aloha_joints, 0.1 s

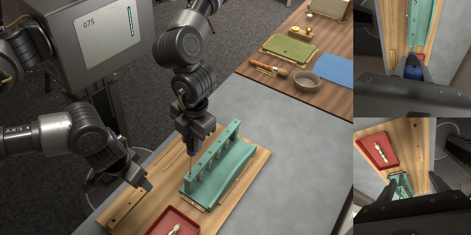R joints 103 44 -104 118 -65 13 69, 460 -209 203, -4 31 -95, -99 -13 0, 84. L joints 117 -13 -112 72 -71 33 84, 528 -62 283, 0 0 -100, 100 -2 0, 32. Torso joints 816. Base. Camera 860 -433 925, -49 47 -74, 71 71 -2
[2.036, -0.223, -1.958, 1.255, -1.235, 0.582, 1.473, 0.29, 1.789, 0.771, -1.811, 2.066, -1.127, 0.219, 1.203, 0.76, 0.816, 0.000, 0.000, 0.000]

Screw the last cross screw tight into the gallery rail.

[2.034, -0.222, -1.952, 1.267, -1.236, 0.573, 1.944, 0.00, 1.788, 0.772, -1.811, 2.067, -1.126, 0.217, 1.203, 0.76, 0.817, 0.000, 0.000, 0.000]
